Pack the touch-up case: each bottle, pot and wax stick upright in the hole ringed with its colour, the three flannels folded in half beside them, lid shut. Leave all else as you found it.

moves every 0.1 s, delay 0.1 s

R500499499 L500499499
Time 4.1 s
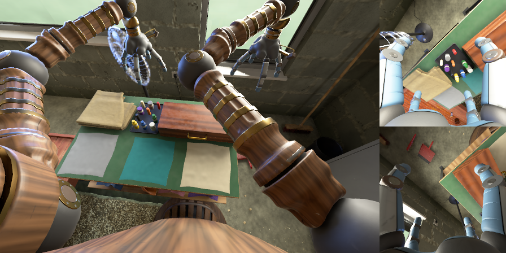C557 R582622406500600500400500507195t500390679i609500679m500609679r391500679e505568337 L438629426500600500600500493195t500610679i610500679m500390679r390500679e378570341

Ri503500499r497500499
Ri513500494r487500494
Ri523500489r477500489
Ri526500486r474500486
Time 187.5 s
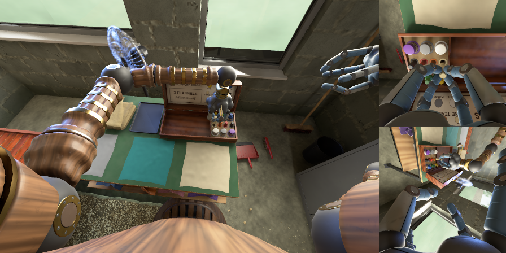C557 R634597367420556523472433569040t500470679i646500657m500530679r354500657e652617275 L536670372501600500424500435013t500517679i516500679m500484679r483500679e432592357

L500502499
L500503499
L500503498e506498501
L499504498
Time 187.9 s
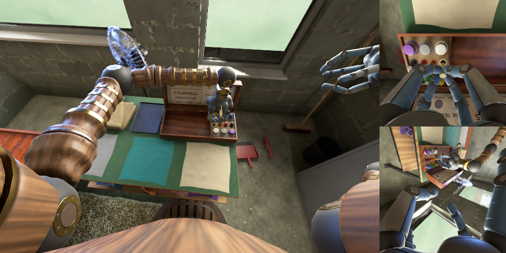C557 R634597367420556523472433569040t500470679i646500657m500530679r354500657e652617275 L537671372501600500424500435013t500517679i516500679m500484679r483500679e433592357

L499504499
L499504499
L500504499
L499504499
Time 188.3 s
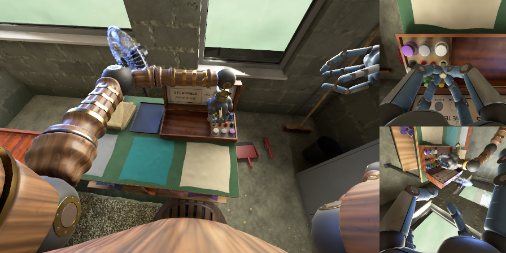C557 R634597367420556523472433569040t500470679i646500657m500530679r354500657e652617275 L537673371501600500424500435013t500517679i516500679m500484679r483500679e433593357

L499504499
L499505499
L499505499
L498504499
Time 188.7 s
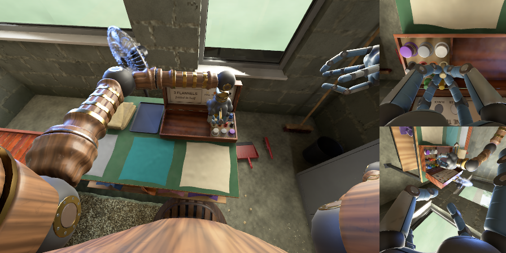C557 R634597367420556523472433569040t500470679i646500657m500530679r354500657e652617275 L537675371501600500424500435013t500517679i516500679m500484679r483500679e433594357

L498505499
L499499499
hold
hold
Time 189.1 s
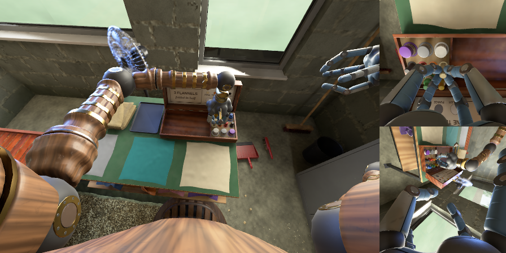C557 R634597367420556523472433569040t500470679i646500657m500530679r354500657e652617275 L537675372501600500424501435013t500517679i516500679m500484679r483500679e433594357

hold
hold
hold
hold
L498499499
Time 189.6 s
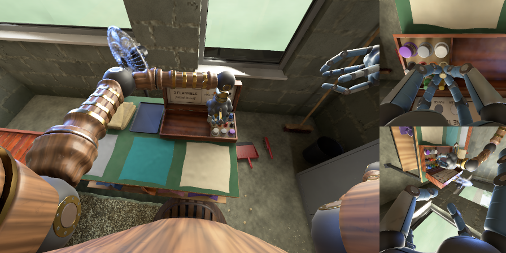C557 R634597367420556523472433569040t500470679i646500657m500530679r354500657e652617275 L537675371501600500424500435013t500517679i516500679m500484679r483500679e433594357

L496499500
L496501500
L498502499
L499503499
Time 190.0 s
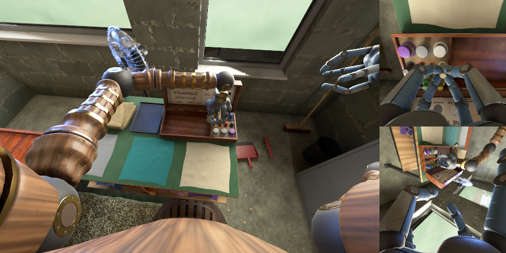C557 R634597367420556523472433569040t500470679i646500657m500530679r354500657e652617275 L536676372501600500424500435013t500517679i516500679m500484679r483500679e432595357

L500504499i492501496m500510495r509500496
L500504499
L499504499
L499504498
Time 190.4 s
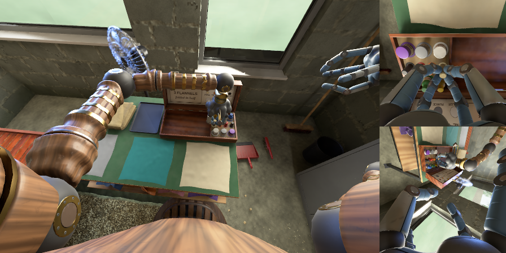C557 R634597367420556523472433569040t500470679i646500657m500530679r354500657e652617275 L536678372501600500424500435013t500517679i516500679m500484679r483500679e433596356

L499504498
L499504499
L499504499
L499504499
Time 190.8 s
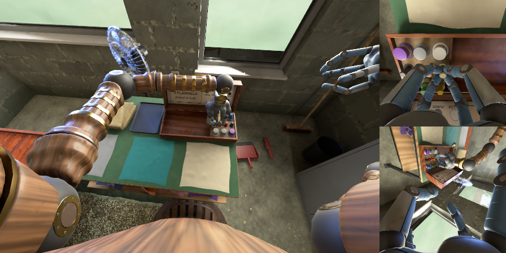C557 R634597367420556523472433569040t500470679i646500657m500530679r354500657e652617275 L536680372501600500424500435013t500517679i516500679m500484679r483500679e433597356

L499503499
L499503499
L499504499
hold
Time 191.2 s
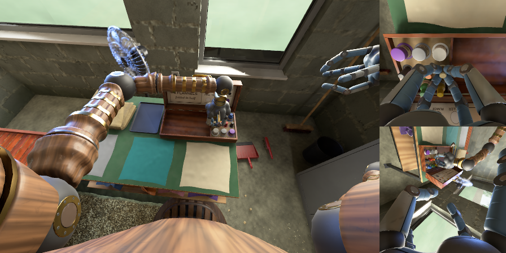C557 R634597367420556523472433569040t500470679i646500657m500530679r354500657e652617275 L536682372501600500424500435013t500517679i516500679m500484679r483500679e433598356

L499499499
hold
hold
hold
hold
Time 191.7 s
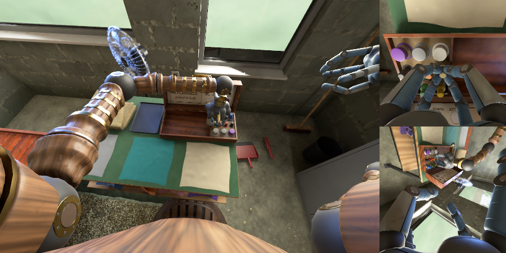C557 R634597367420556523472433569040t500470679i646500657m500530679r354500657e652617275 L536682372501600500424500435013t500517679i516500679m500484679r483500679e433598356

hold
Lt499495498i493500497m500508496r507500497
L498500498t500498500i497500499m500503499r503500499
Lt500501500i501500500m500499500r499500500
Lm500499500
Lt500502499i502500499m500498499r498500499
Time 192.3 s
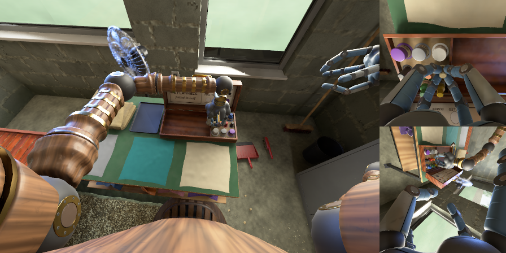C557 R634597367420556523472433569040t500470679i646500657m500530679r354500657e652617275 L536682372501600500424501435014t500517679i517500679m500483679r482500679e433598356

L499500499t500503500i503500500m500498500r498500500
Lt500504500i504500500m500497500r496500500
Lt500502500m500497500r497500500
Lm500497500
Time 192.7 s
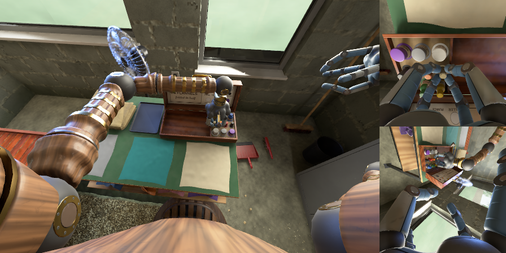C557 R634597367420556523472433569040t500470679i646500657m500530679r354500657e652617275 L536682372501600500424500435020t500521679i520500679m500481679r480500679e433598355

hold
hold
hold
Rt500497501i499500501m500503501r501500501
Rt500480506i491500507m500520506r509500507
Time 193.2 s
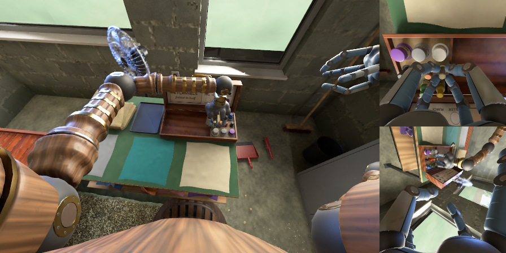C557 R634597367420556523472433569040t500470679i646500657m500530679r354500657e652617275 L536682372501600500424500435024t500521679i521500679m500478679r478500679e433598355

Rt500457507i479500515m500549507r521500515 Lt500501500
Rt500437502i470500519m500564502r531500519
Rt500443495i472500515m500561494r528500515
Rt500462492
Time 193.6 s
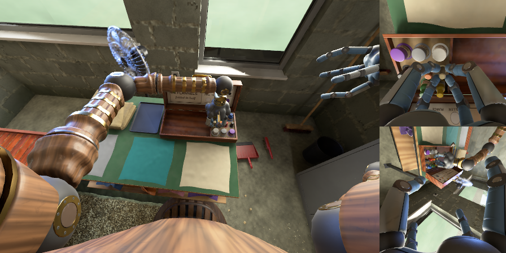C557 R634597367420556523472433569145t500417686i623500674m500582686r378500673e652617275 L536682372501600500424500435024t500522679i521500679m500478679r478500679e433598355

Rt500483495
Rt500493498
hold
hold
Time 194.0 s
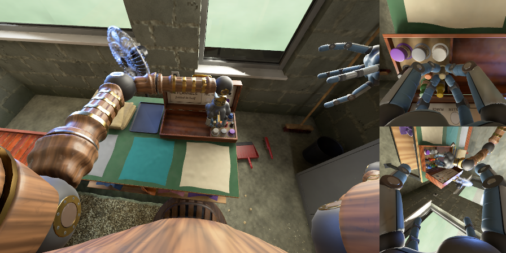C557 R634597367420556523472433569195t500390679i610500679m500609679r390500679e652617275 L536682372501600500424500435025t500522679i521500679m500478679r478500679e433598355

R498498499t500501500 L499498499
R499493499e500493502 L499493499e505494500
R499485499e500485501 L499485499e505486500
R498478498e500478502 L499478499e504480500
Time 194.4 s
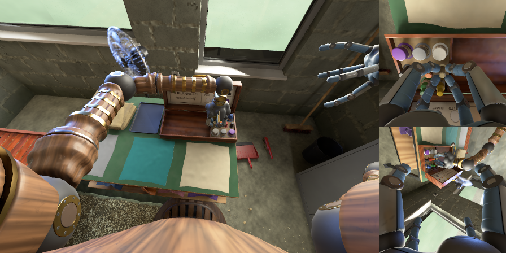C557 R634597367420556523472433569195t500390679i610500679m500609679r390500679e652618275 L536682372501600500424500435025t500522679i521500679m500478679r478500679e433599355

R498474498e501476502 L499474499e504478500
R498474499e501476503 L499475499e504478501
R499477499e500478502 L499479499e504480500
R499478499e500478502 L499479499e504480500
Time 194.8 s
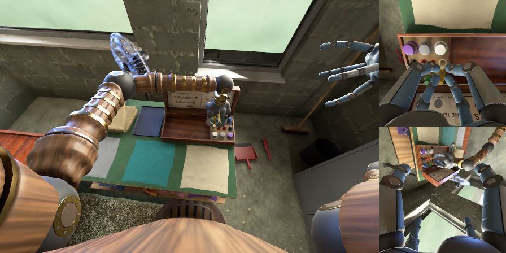C557 R634595367420556523472433569195t500391679i610500679m500609679r390500679e652618275 L536680372501600500424500435025t500522679i521500679m500478679r478500679e433599356

R499480499e500479501 L499479499e504480500
R498485498e499482500 L499485499e505482499
R498493498 L499493499
hold
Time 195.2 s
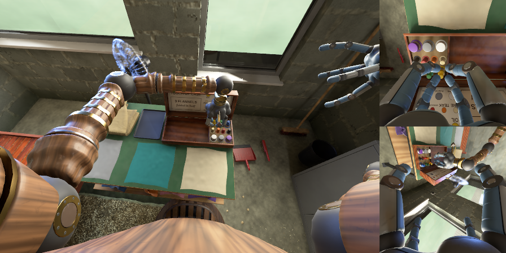C557 R634597367420556523472433569195t500391679i610500679m500609679r390500679e652618275 L536682372501600500424500435025t500522679i521500679m500478679r478500679e433599356

hold
hold
hold
R497501497500500498500m500499500e502497498 L495499496i501500500
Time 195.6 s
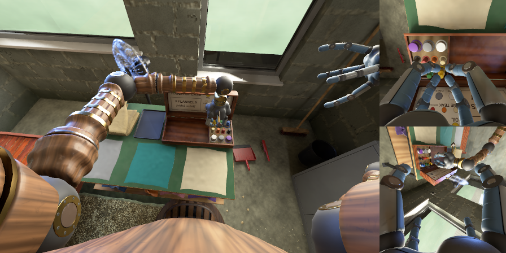C557 R634597367420556523472433569195t500391679i610500679m500610679r390500679e652617275 L536682372501600500424500435025t500522679i521500679m500478679r478500679e433598355

R496504496500500497500t500504501i493500502m500493502r507500502e504497494 L492499493t500501500m500499500r499500500
R495506495499500497500t500502500i498500500m500497500r503500500e504497492 L491499492
R494508495499500496500t500504501i494500502m500494502r506500502e504497492 L491500492i502500500
R495508495499500496500t500511503i483500504m500483504r517500504e504497491 L490500492m500499500r499500500
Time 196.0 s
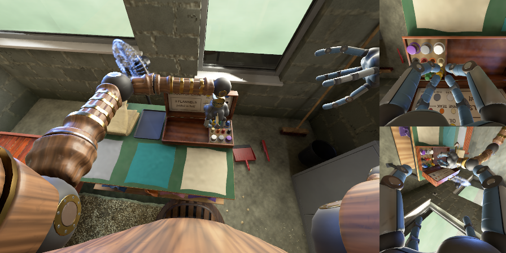C557 R633600366423560522469435569192t500393679i606500680m500605680r394500680e653617272 L534682369501600500424501435026t500523679i522500679m500477679r477500679e430599355

R495509494499500496500t500503499i497500499m500498499r503500499e505497491 L489500491t500501500m500499500r498500500
R493509494500500495500e506496488 L489500490
R493509494500500495500t500499499i502500499m500502499r498500499e508493486 L489500490t500502500i501500500m500498500
R493510493499500495500t500512503i484500503m500483503r516500503e509490485 L489500489
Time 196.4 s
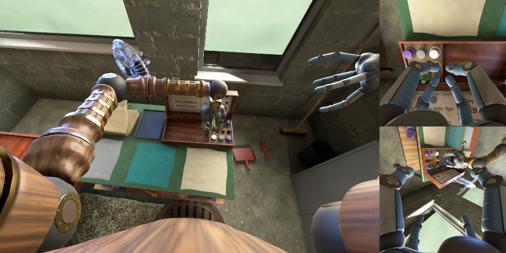C557 R631605364427565521465438570183t500397679i601500680m500601680r400500680e655616266 L529682365501600500424501435028t500524679i524500679m500476679r476500679e426599354

R492511493499500495500t500503500i498500499m500497499r503500499e509490485 L488500489i502500500m500498500r498500500
R491512493499500494500t500502499i501500498e509489485 L488501488t500501500
R491512492499500494500t500500499i504500499m500504499r496500499e509488485 L488501487t500501500i502500500m500498500
R491512492499499494500t500512501i486500502m500486502r514500502e508487485 L488501488
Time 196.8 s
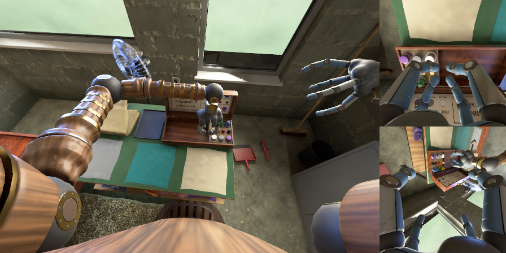C557 R628611362433571520460442571173t500403680i596500680m500595680r405500680e659612259 L525683361501600500424501435031t500526679i525500679m500475679r474500679e421600354

R490513492499499494500t500502499i498500499m500497499r503500499e507488486 L488501488t500502500i502500500m500498500r498500500
R489514492499500494500t500501498e504494489 L488501487
R488514491499500494500t500500499i503500498m500503498r497500498 L488501486500499501500t500502500i502500500m500498500r498500500
R488514491499500493500t500502500i499500499m500500499r500500499 L488501485
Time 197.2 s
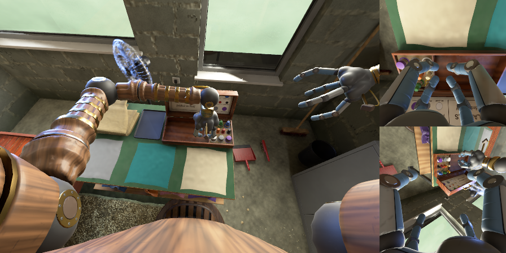C557 R624618359440578518454447572164t500407679i592500680m500591679r409500679e662608252 L520684356501600500424501435035t500527679i527500679m500473679r473500679e416601352

R487514491499500493500t500504500i496500500m500495500r504500500 L488502486500500500500t500502500i502500500m500498500r498500500
R487515490498500493500t500504500i496500500r504500500 L488502486
R486515490498500493500t500504500i496500500m500495500r505500500 L489502485t500502500i502500500m500498500r498500500
R486516490499500493500i496500500m500496500r505500500 L489502485
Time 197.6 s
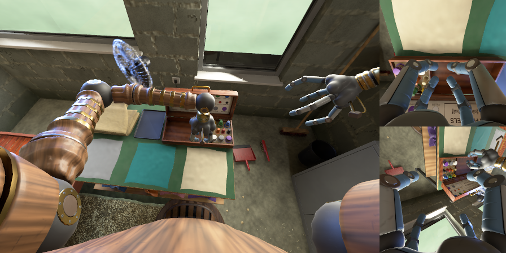C557 R619625355448584517449454573155t500412679i589500679m500587679r412500679e661610249 L515685350501600500424501435039t500529679i529500679m500471679r471500679e411603350

R485516490499499493500t500504500i496500500m500495500r505500500e499503496 L490503485
R484516490498499493500t500502500i496500500m500495500r505500500e500501497 L490503484
R484517489498500493500t500505500i493500500m500495500r505500500 L490503484
R484517489499500493500t500508500i496500500m500495500r505500500 L491504483
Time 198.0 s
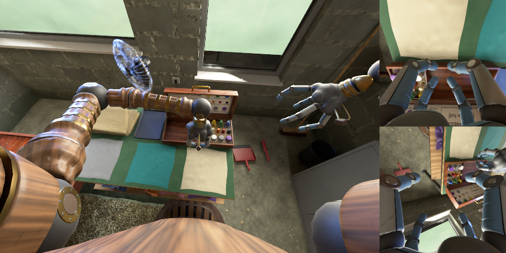C557 R613633351458589514444462573146t500416679i584500679m500582679r418500679e661612247 L511686343501600500424501435041t500530679i530500679m500470679r470500679e407605349

R484517489499499492500t500505500i494500500m500495500r505500500 L491504482e496502498
R483517489498500492500t500508500m500495500r505500500 L490505481e495502498
R483517489498500493500t500507500i493500500m500495500r505500500 L490506481e495505496
R482517488499499493500t500507500i495500500m500495500r505500500 L490507480e496507495
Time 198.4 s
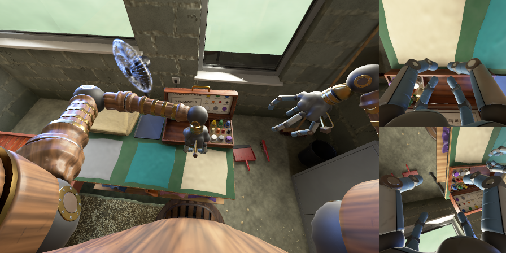C557 R607641346468594513440470574132t500424679i578500679m500576679r424500679e660614246 L507688335501600500424501435041t500530679i530500679m500470679r470500679e404606347

R482517488499499492500i493500500m500495500r505500500e500500502 L491507481e496506496
R481518488498500494500t500504500m500495500r505500500e506487501 L492508481
R480517488498500496500t500504500i493500500m500495500r505500500e507486500 L492508482
R480517487498500496500t500505500m500495500r505500500e502497502 L493509483
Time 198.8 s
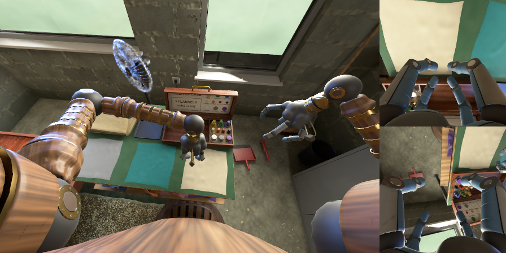C557 R599650341478597510437478574120t500431679i571500679m500570679r430500679e661613246 L504692327500600500424501435041t500530679i530500679m500470679r470500679e401609345

R478517486498500497500t500505500i493500500m500495500r505500500e497506504 L494509485
R476516486499500497500t500505500m500495500r505500500 L494509486
R475516486499500497500t500505500i495500500m500495500r507500500 L494509488
R474516486498500497500t500505500i495500500m500495500r505500500 L495509489
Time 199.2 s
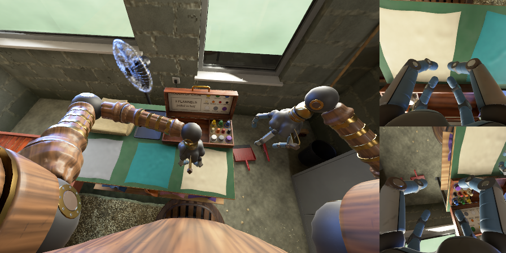C557 R590658336483598508436483575108t500437679i564500679m500565679r435500679e660614247 L501696321500600500424500435041t500530679i530500679m500470679r470500679e400612343

R473516486498500497500t500505500i495500500m500493500r507500500 L497509491
R473516486499499497500t500505500i495500500m500495500 L498510493
R474515486499499496500t500506500i495500500m500493500r505500500e495506514 L498510495
R474515486498500496500t500506500i494500500r505500500e502492521 L498510496
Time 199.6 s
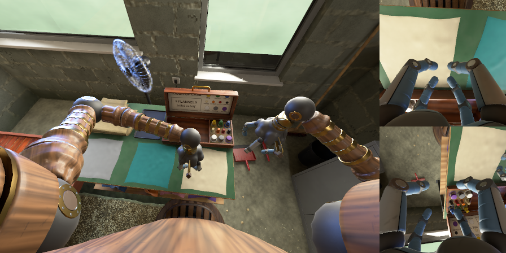C557 R579666330488599506435487575096t500443679i559500679m500558679r442500679e657619252 L500701318500600500424500435041t500530679i530500679m500470679r470500679e400615341

R474516486498500497500t500506500i494500500m500495500r505500500e502490522 L499511496
R475517486499500498500t500506500i494500500m500495500r505500500e495502517 L500511497
R477517486499500498500t500506500i494500500m500495500r505500500 L499511497
R478517487498500497500t500505500i494500500m500495500r505500500 L498511497
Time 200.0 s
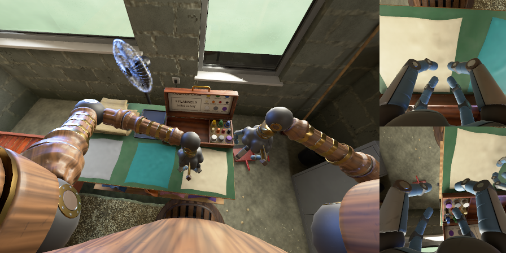C557 R568673324493600504435492576082t500451679i552500679m500552679r448500679e657617260 L500705317500600500424500435041t500530679i530500679m500470679r470500679e400617340

R478517488498500497500t500506500i494500500m500495500r505500500 L499511498
R480517489499500497500i494500500m500495500r505500500 L499510499
R482518489499500497500t500505500i494500500m500495500r505500500 L499508499
R484518489499500498500i494500500m500495500r505500500 L499505498
